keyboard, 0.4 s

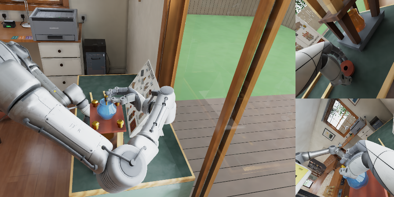R -109 512 730, -98 4 -21, -21 4 98, 13, tips 16 35 135, 26 65 136, 6 65 135, -11 47 60. L -215 845 881, 0 100 0, -96 0 27, 53, tips 13 -16 134, 25 -84 135, 7 -86 135, -11 -44 71. Base. Camera 866, 5 57 82, 100 -9 0

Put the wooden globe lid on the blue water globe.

R> d34 r36 i2 l9 z11 thumb -1 -4 -1 index 0 4 0 middle 0 3 0 ring 0 -2 9 L> x17 thumb -1 -6 0 index 0 2 0 middle 0 2 0
